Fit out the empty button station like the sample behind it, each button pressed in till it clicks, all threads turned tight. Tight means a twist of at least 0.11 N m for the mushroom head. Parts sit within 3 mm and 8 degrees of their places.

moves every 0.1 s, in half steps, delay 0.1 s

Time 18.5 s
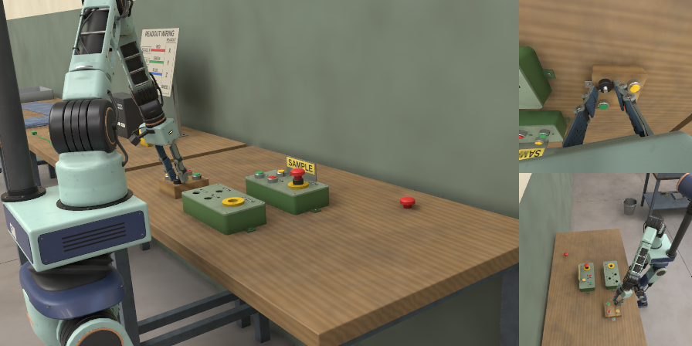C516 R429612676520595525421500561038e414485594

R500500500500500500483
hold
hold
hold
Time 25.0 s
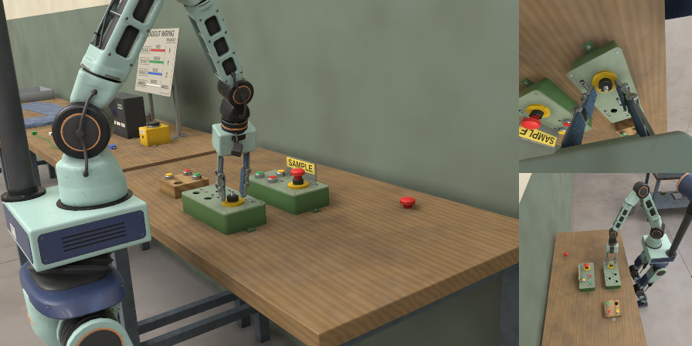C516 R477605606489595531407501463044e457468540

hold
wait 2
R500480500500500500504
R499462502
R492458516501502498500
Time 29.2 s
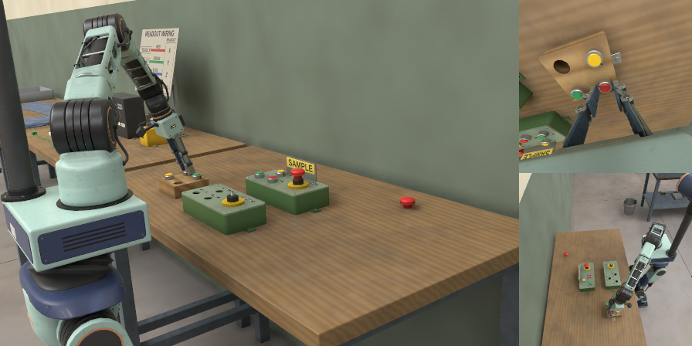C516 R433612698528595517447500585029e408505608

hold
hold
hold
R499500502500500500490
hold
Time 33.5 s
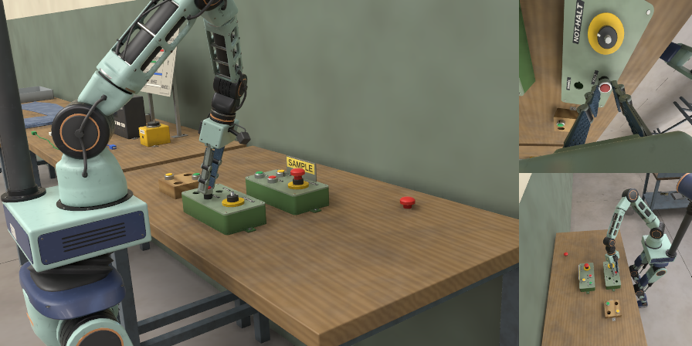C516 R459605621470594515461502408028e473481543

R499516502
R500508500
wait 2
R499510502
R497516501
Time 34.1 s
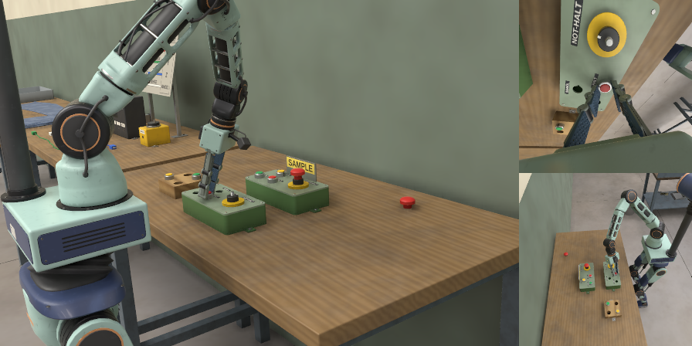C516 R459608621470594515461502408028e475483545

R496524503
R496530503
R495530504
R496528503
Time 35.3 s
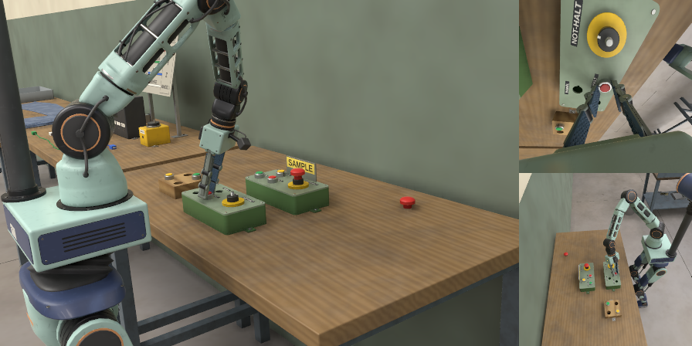C516 R459608621470594515461502408033e475483545

hold
hold
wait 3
R499484502500500500504
R496468507
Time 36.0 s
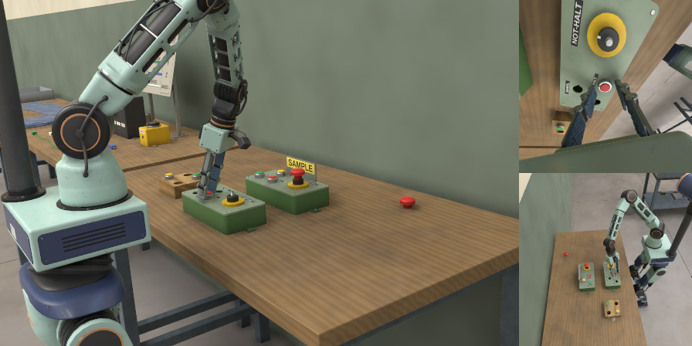C516 R459608621470594515461502408044e475483545

R486468527500502500500
R473478551500504500500
R458488575498510499500
R449494593498518499500
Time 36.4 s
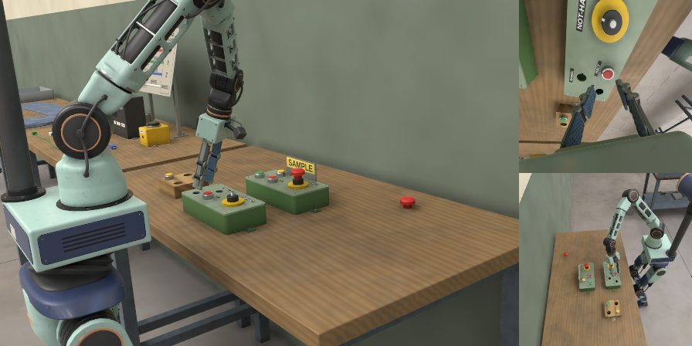C516 R456601627470594516459502409048e472481547

R443498601500524500500
R444502602500526500500
R445502600500524500500
R445500600500524500500
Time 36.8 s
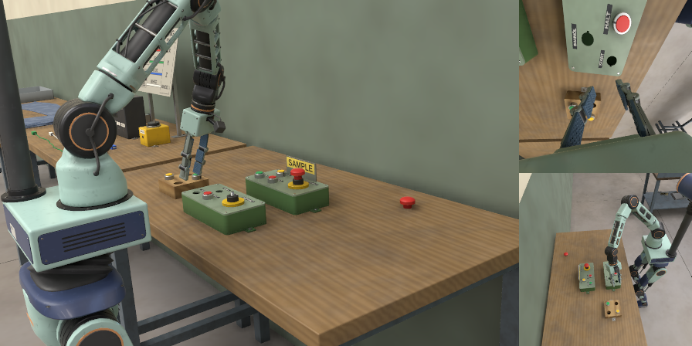C516 R444601648473594519445501416048e466483564

R446500598501526498500
R446500598501526498500
R445500600500524500500
R449504593502520501500
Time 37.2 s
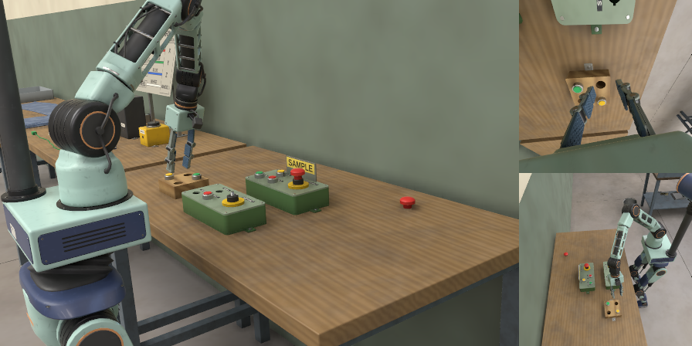C516 R433601667476595522432500427048e455487581

R459510578503514499500
R468516560503508499500
R481522537
R492522516
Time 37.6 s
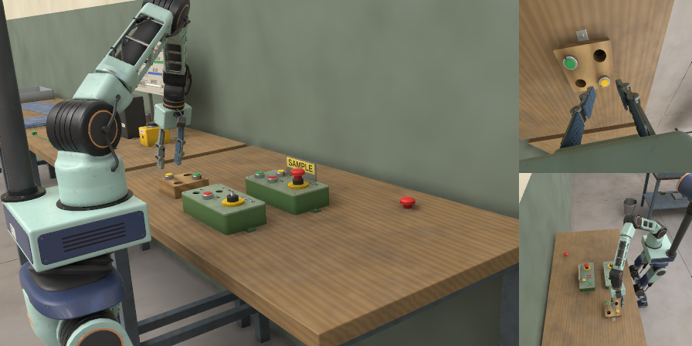C516 R422603688479595525423499436048e447494594

R500512504
hold
hold
R501500498500502500500
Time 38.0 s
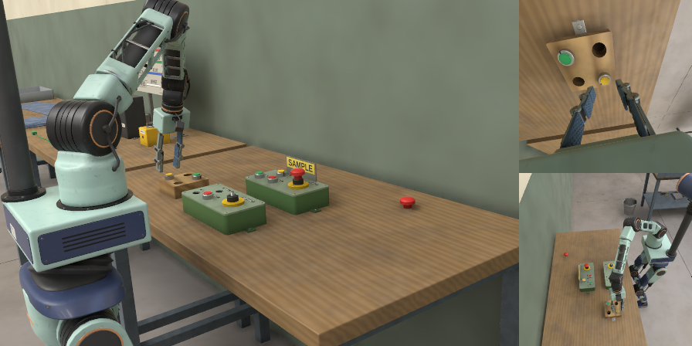C516 R421606690479594525423500437048e446497596

hold
hold
hold
R500514500500498500497
R499526497500498500494
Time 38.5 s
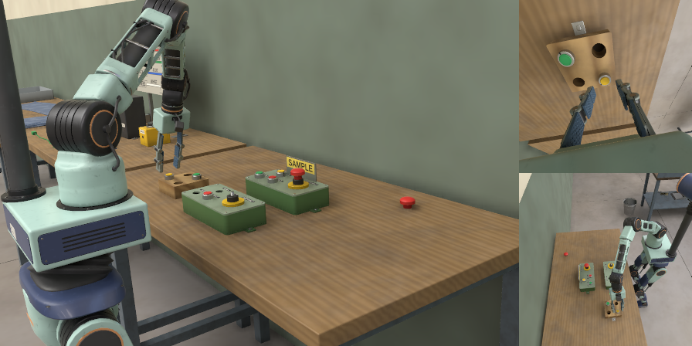C516 R421606690479595525422500437048e446497596

R499528497
R499520497500500500496
R500512500
R500506500
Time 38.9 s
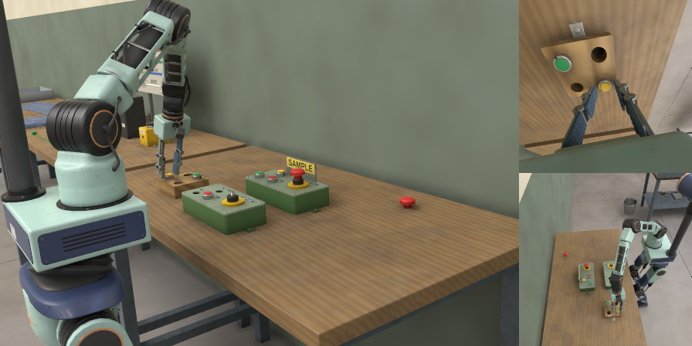C516 R421611689479595525423500437038e447499597

R500504500
hold
hold
R500500500500500500483
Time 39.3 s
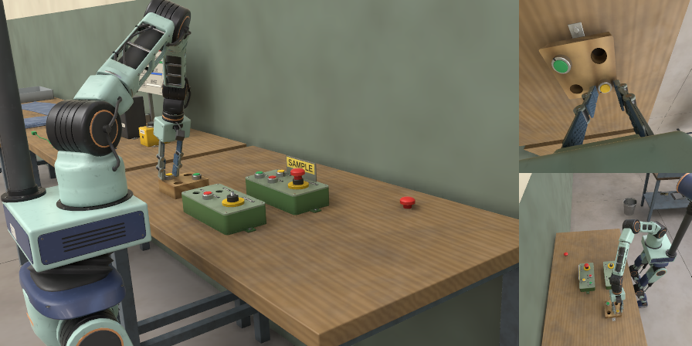C516 R421612689479595525423500437038e447500598

hold
hold
hold
hold
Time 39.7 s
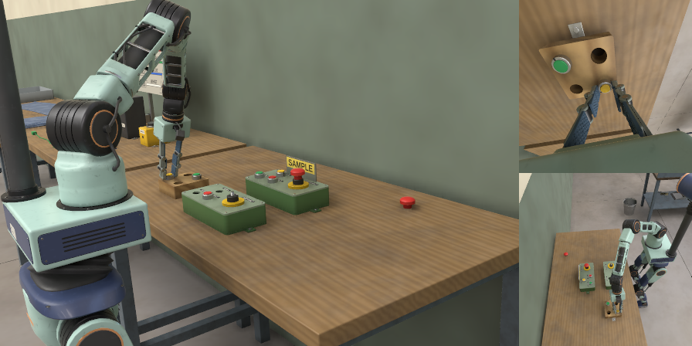C516 R421612689479595525423500437029e447500598

hold
R500500500500500500490
hold
hold
hold
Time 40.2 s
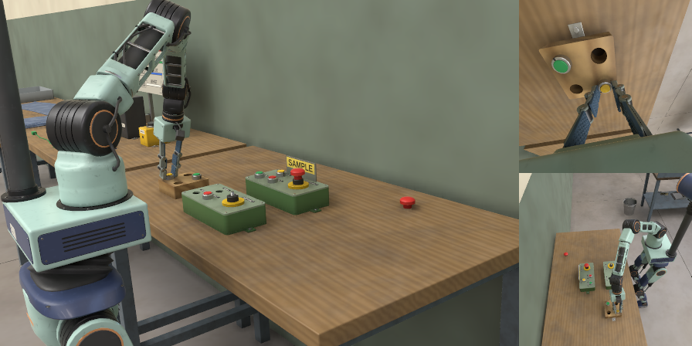C516 R421612689479594525423500437028e447500598

hold
R500478500
R503454499
R509430491500508500500
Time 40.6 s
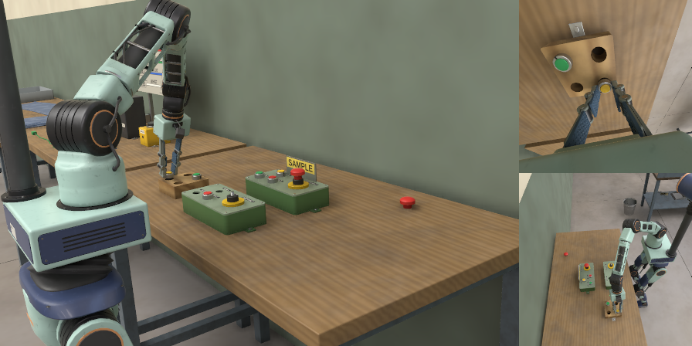C516 R421609689479594525423500437028e447499597

R516424479500520500500
R531440458498546499500
R547464441498570499500
R552484435500584500500
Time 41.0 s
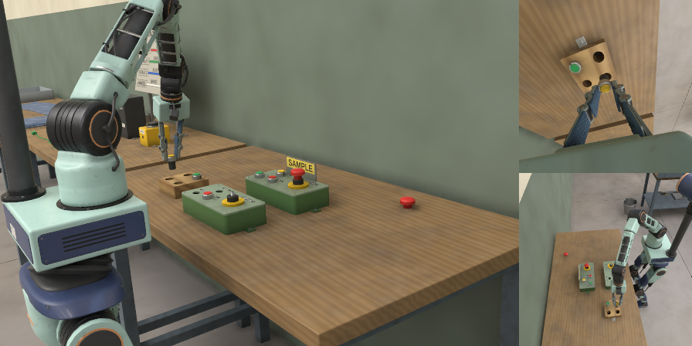C516 R426595683486595530409500459028e443486588

R553496433500588500500
R554500436498590499500
R554500436498592499500
R552500435497592496500
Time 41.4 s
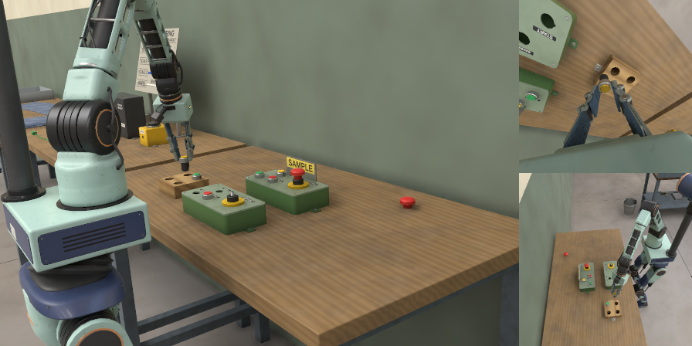C516 R438594668507594532403499524028e429473578

R555500434497594496500
R554498436498592499500
R554500436498592499500
R555502434499592497500
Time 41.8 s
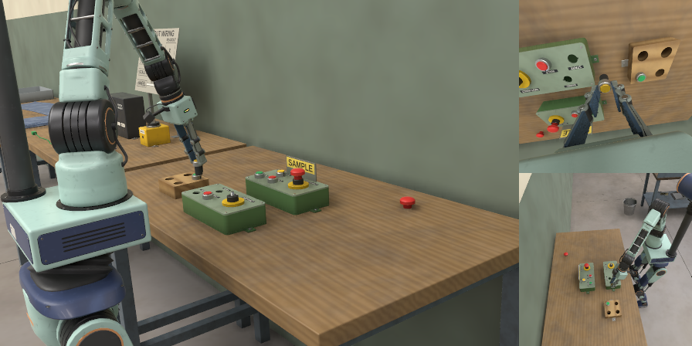C516 R450594653526595519442499581028e415470576

R554504436499586497500
R552506439498566499500
R547512445498542499500
R531518462500522500500
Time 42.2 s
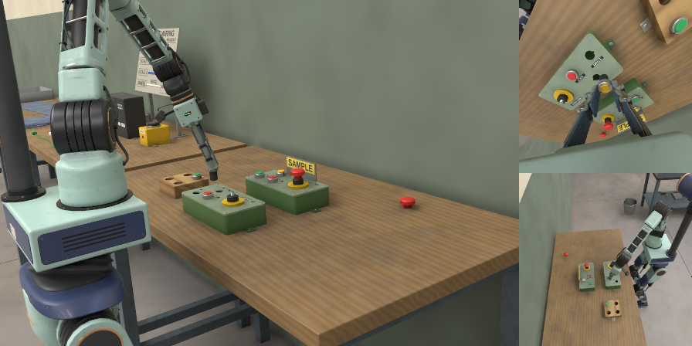C516 R461595639532595502495500600028e411471578

R515520481
R505512496
R500504500498500499500
hold
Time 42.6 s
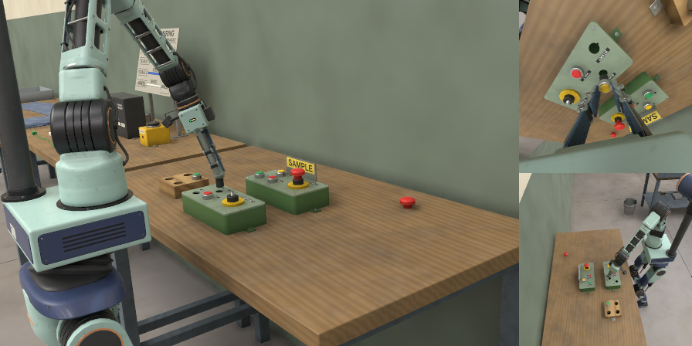C516 R465598636532595500501500600028e412472579

hold
hold
R497510501502498501500
R496518500
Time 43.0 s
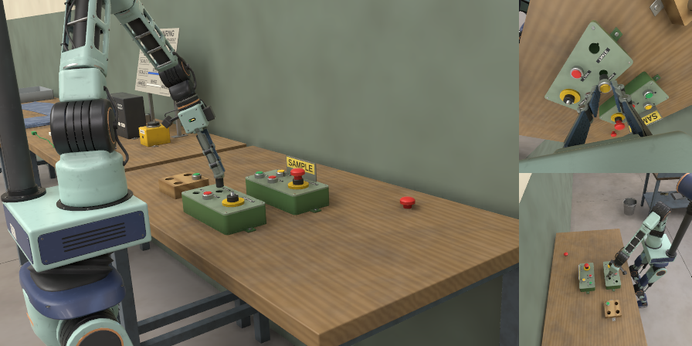C516 R464598636532595500501500600028e412472579

R496524500
R497526501
R500528500
R500528500500500500500
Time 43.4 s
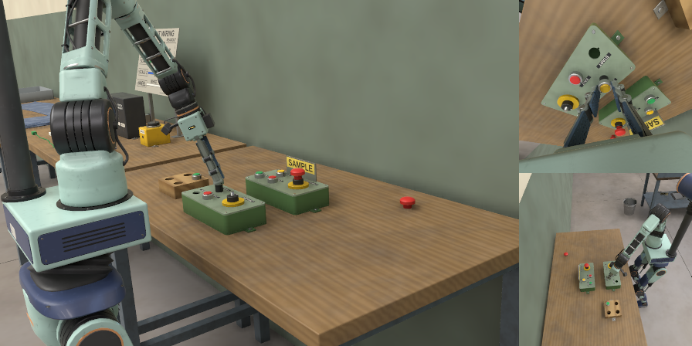C516 R464604636532595500500499600028e411474582

R500524500
R500516500
R500508500
R500504500
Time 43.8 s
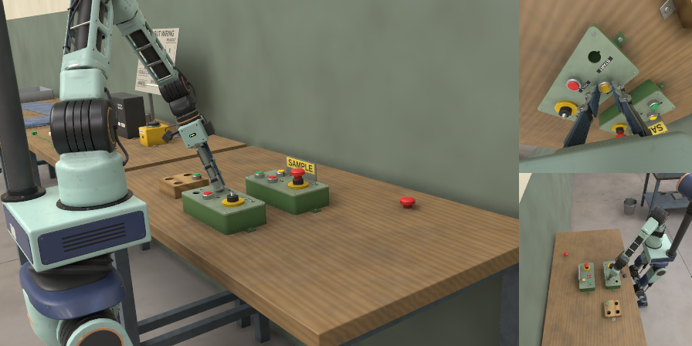C516 R464608636533595501500499600028e411476585

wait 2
R502510501
R502516501
R504524500
R504530500
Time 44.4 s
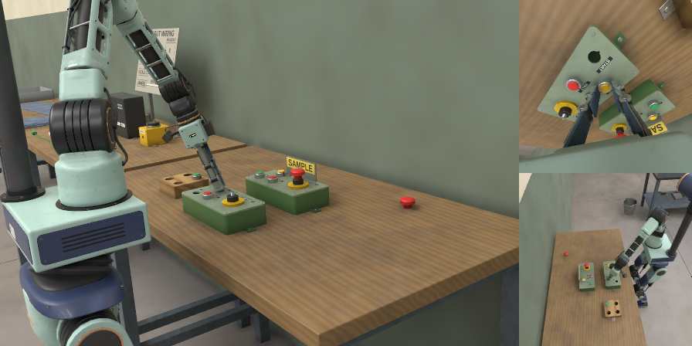C516 R464608636533595501500499600028e412476585

R504532500
R504528500
R502514501
R500500500
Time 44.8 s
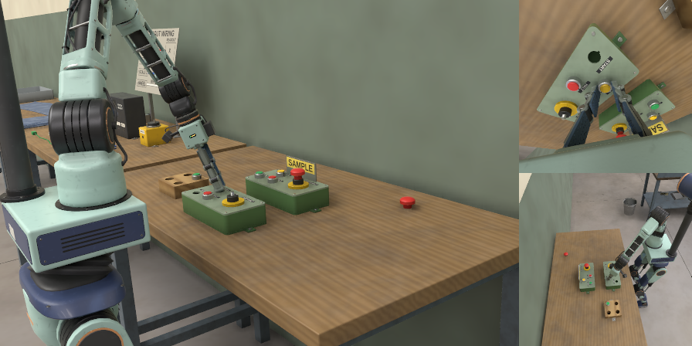C516 R464608636533594501500499600028e412477586

R500498500
R500496500
hold
hold
R500496500500500500516
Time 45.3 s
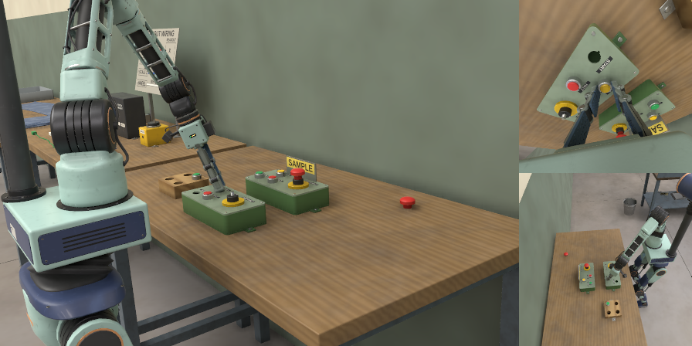C516 R464608636533595501500499600028e411476585

hold
hold
hold
hold
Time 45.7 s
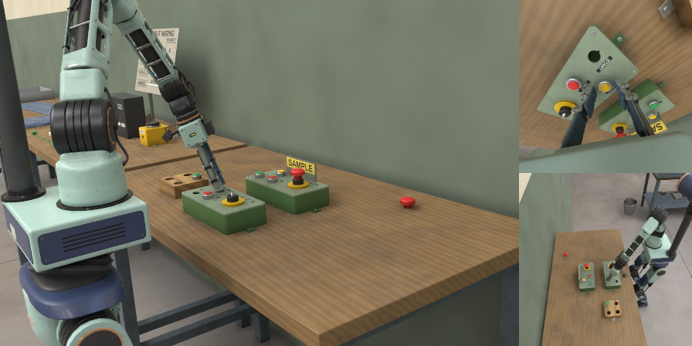C516 R464608636533595501500499600044e411476584

hold
R499484502500500500504
R496468507
R487468529500498500500
R477476556500494500500
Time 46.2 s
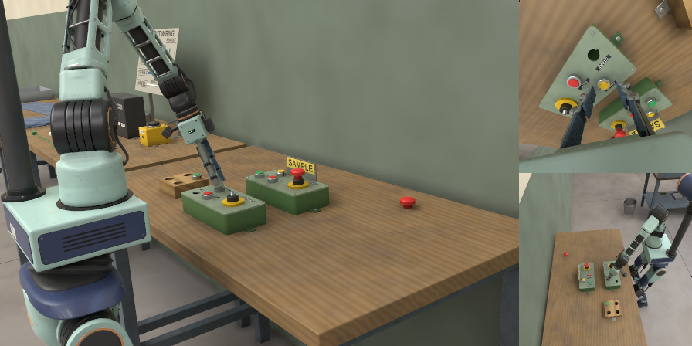C516 R463604636533595501500499600048e411474583

R466490582497486501500
R458496598498478499500
R453500606500474500500
R453502606500474500500
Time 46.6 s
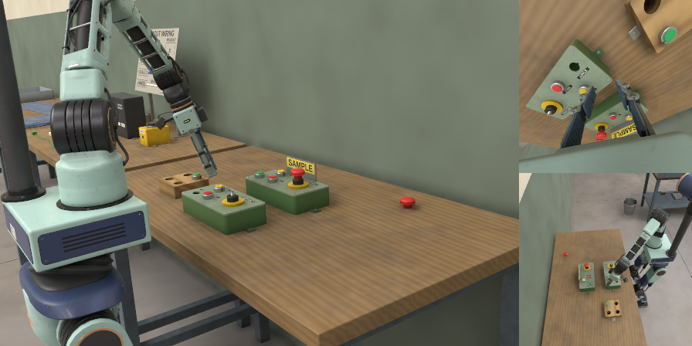C516 R458601650532595503492500600048e410478587

R457502604500474500500
R459504600500476500500
R465510583502482501500
R473516565503488499500
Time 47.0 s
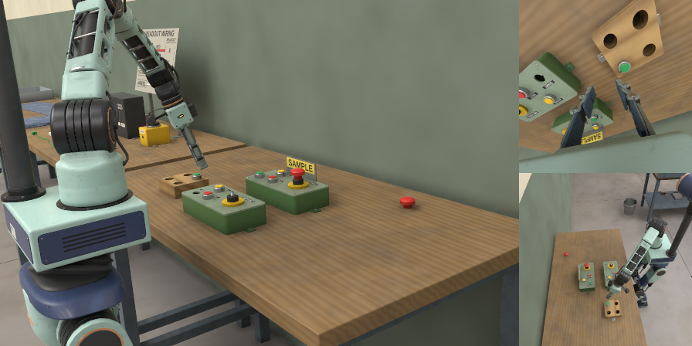C516 R447601676531595508471501596048e409488597

R485518537
R492520519502498501500
R499514506
hold
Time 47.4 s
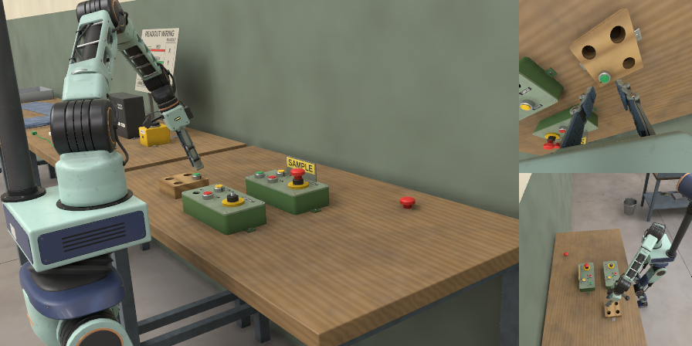C516 R442605685531595510466501594048e408495603

hold
hold
hold
R496514498500500500497
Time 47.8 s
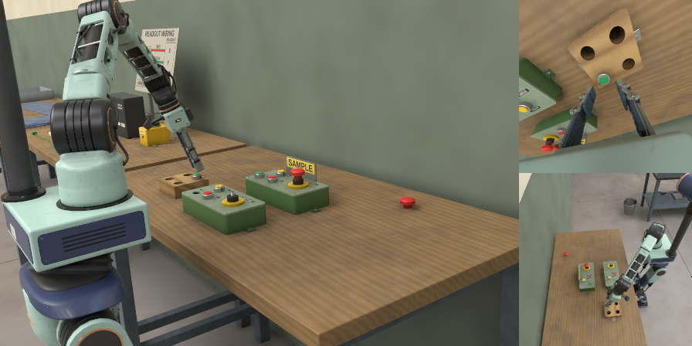C516 R443606685530595511466500594048e408496603

R495526497500500500494
R495528497
R498520499500500500496
R500512500
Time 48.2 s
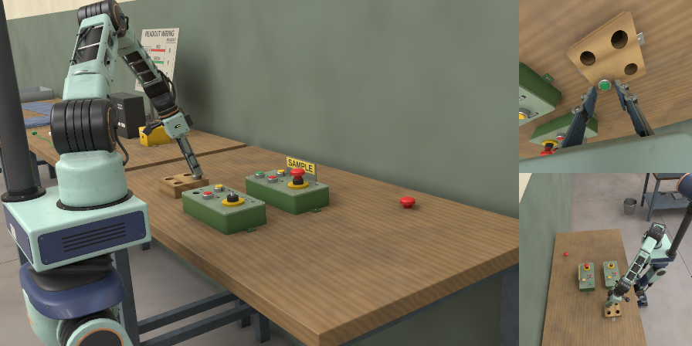C516 R442611685530595511466500594041e408497604

R500508500
R500504500
hold
R500500500500500500483
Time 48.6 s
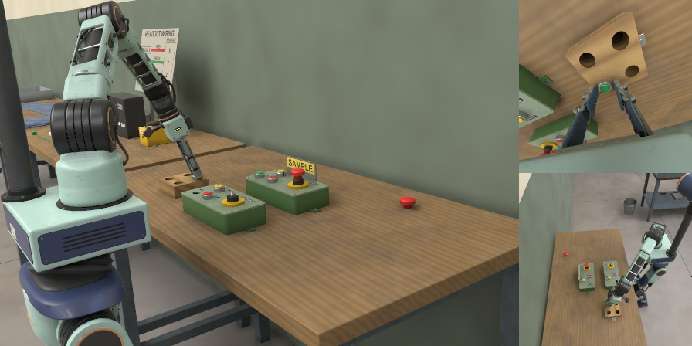C516 R442612685530595511466500594038e407498605

hold
hold
hold
hold
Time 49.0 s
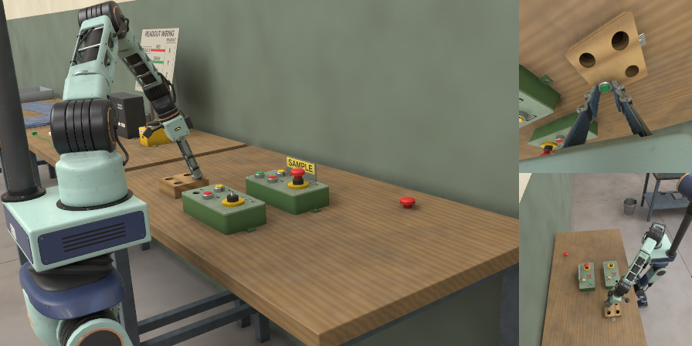C516 R442612685530595511466500594028e407498605

hold
R500500500500500500490
hold
hold
hold
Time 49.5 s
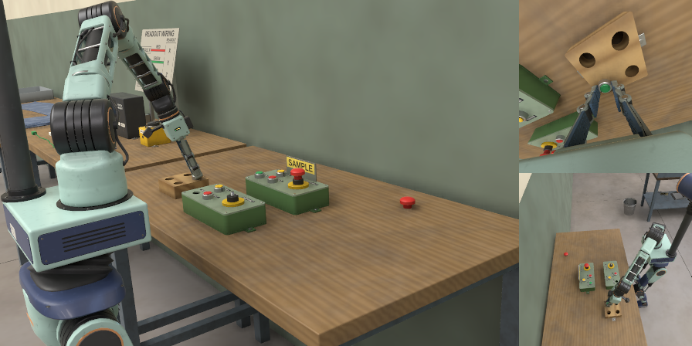C516 R442612685530595511466500594028e407498605

hold
R500480500
R501456498500498500500
R501432489500484500500
R503426477500466500500
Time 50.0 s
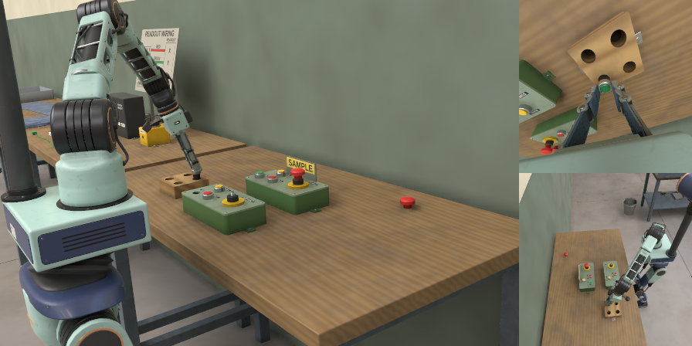C516 R442606685530595512464500593028e408496603

R505442464500442500500
R507466452499422502500
R506484449499414502500
R506492449497410501500
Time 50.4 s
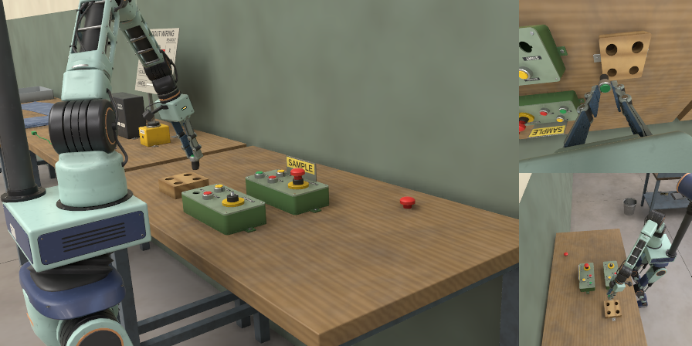C516 R443595676522594525425500566028e415480589

R506498449497410501500
R508500450498410504500
R508500450498408504500
R508500450499408502500
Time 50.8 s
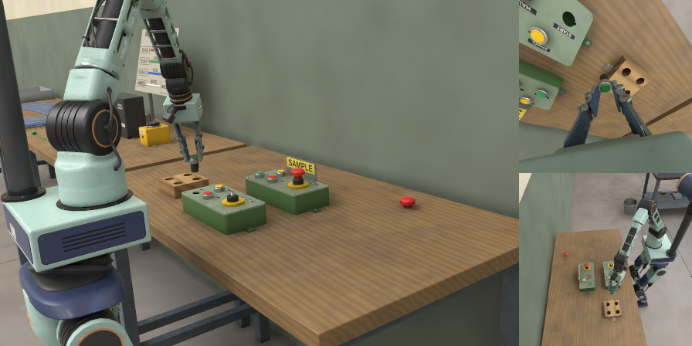C516 R445594665502594533400500504028e433472576

R507502452499408502500
R507502452499408502500e603532459
R509500453499408502500e595538466
R509500453499410502500
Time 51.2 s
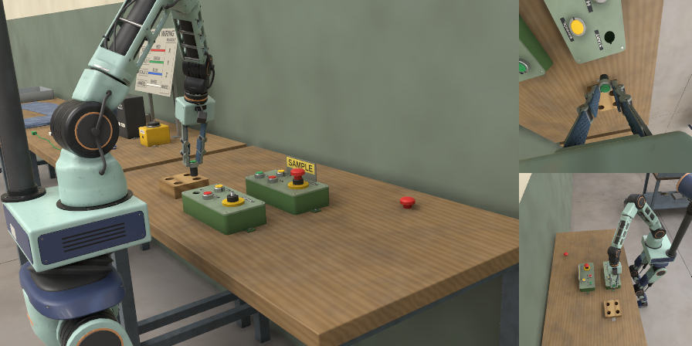C516 R446594654481595526421501438028e455476565

R509502453499412502500
R508506450499412502500
R508508446499422502500
R507512443497436501500
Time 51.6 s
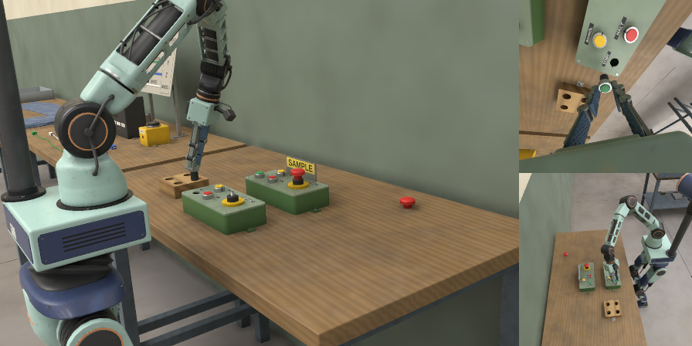C516 R448595643468594508476500403028e470484561

R504518457498460499500
R502520479500486500500
hold
R501504498500500500500
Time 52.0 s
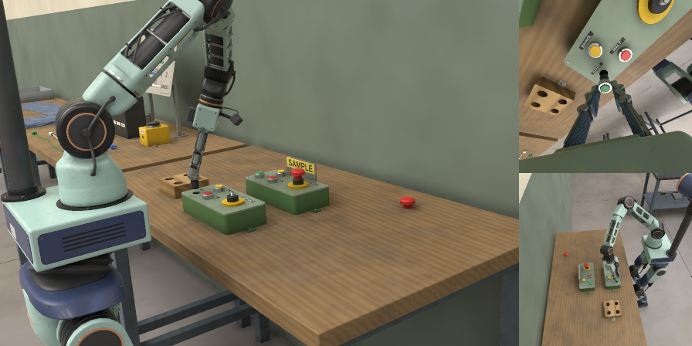C516 R449598635467594500500500400028e474488559

hold
hold
hold
R503506499502500501500
R503514499504502500500
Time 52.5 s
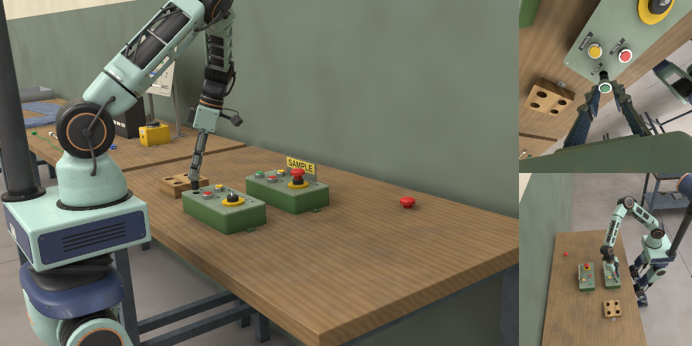C516 R449599635467595500500500400028e474488559

R503522499
R500524500
R500528500
R500530500
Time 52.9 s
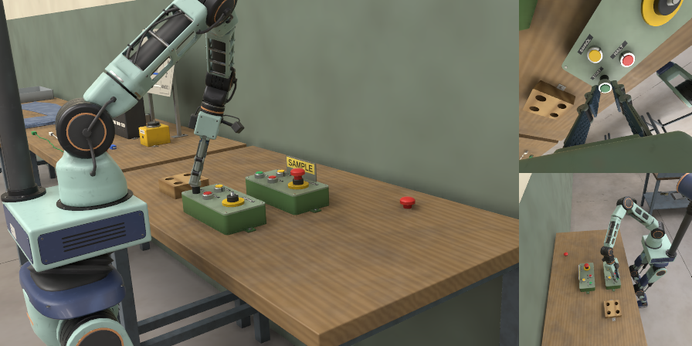C516 R449603635467594502499502400028e475490559

R500524500
R500516500
R500508500
hold
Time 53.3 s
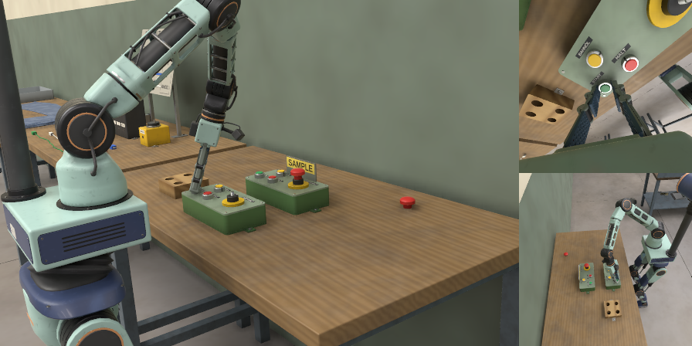C516 R449608635467594502499502400028e477492561

hold
R497510501
R497516501
R496524500
R496532500
hold
